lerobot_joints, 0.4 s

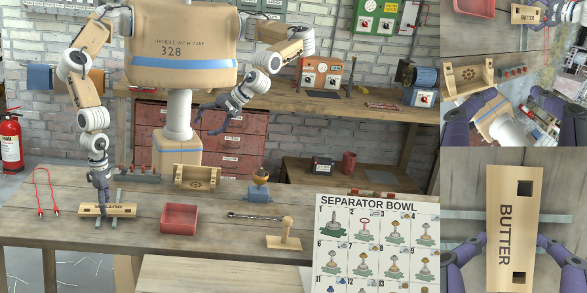R joints 68 30 -111 55 -48 8 129, 433 -318 25, 2 14 -99, 99 -15 0, 64, tips 0 -43 146, 0 37 146. L joints 93 18 -106 84 -44 35 -114, 366 7 278, -30 -60 -74, -8 -76 64, 46, tips 0 32 146, 0 -31 147. Torso joints 663. Base. Camera 1776 -400 812, -88 29 -38, 28 96 9
{"right_j1.pos": 68.3, "right_j2.pos": 29.8, "right_j3.pos": -111.3, "right_j4.pos": 55.2, "right_j5.pos": -47.6, "right_j6.pos": 7.7, "right_j7.pos": 128.7, "right_grip.pos": 51, "right_thumb_x.pos": 0.0, "right_thumb_y.pos": -43.4, "right_thumb_z.pos": 145.7, "right_index_x.pos": 0.0, "right_index_y.pos": 37.0, "right_index_z.pos": 146.4, "left_j1.pos": 92.9, "left_j2.pos": 17.8, "left_j3.pos": -105.9, "left_j4.pos": 83.8, "left_j5.pos": -44.0, "left_j6.pos": 34.6, "left_j7.pos": -113.9, "left_grip.pos": 37, "left_thumb_x.pos": 0.0, "left_thumb_y.pos": 31.8, "left_thumb_z.pos": 146.1, "left_index_x.pos": 0.0, "left_index_y.pos": -31.0, "left_index_z.pos": 146.7, "t1.pos": 663.2, "forward.pos": 0.0, "left.pos": 0.0, "turn_left.pos": 0.0}

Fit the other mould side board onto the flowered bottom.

{"right_j1.pos": 71.8, "right_j2.pos": 32.5, "right_j3.pos": -112.5, "right_j4.pos": 61.5, "right_j5.pos": -48.2, "right_j6.pos": 7.4, "right_j7.pos": 130.1, "right_grip.pos": 39, "right_thumb_x.pos": 0.0, "right_thumb_y.pos": -17.8, "right_thumb_z.pos": 140.8, "right_index_x.pos": 0.0, "right_index_y.pos": 2.9, "right_index_z.pos": 136.4, "left_j1.pos": 92.4, "left_j2.pos": 17.4, "left_j3.pos": -106.0, "left_j4.pos": 83.7, "left_j5.pos": -43.8, "left_j6.pos": 34.2, "left_j7.pos": -113.9, "left_grip.pos": 37, "left_thumb_x.pos": 0.0, "left_thumb_y.pos": 31.8, "left_thumb_z.pos": 146.1, "left_index_x.pos": 0.0, "left_index_y.pos": -31.2, "left_index_z.pos": 146.5, "t1.pos": 664.3, "forward.pos": 0.1, "left.pos": -0.1, "turn_left.pos": 0.0}
